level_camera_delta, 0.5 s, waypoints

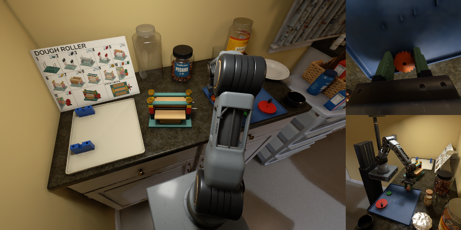R 243 567 587, 25 97 3, 14 0 -99, 41. Base. Camera 602, 0 78 63, 100 0 0

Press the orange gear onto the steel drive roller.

R487477483496503528490 B500500500
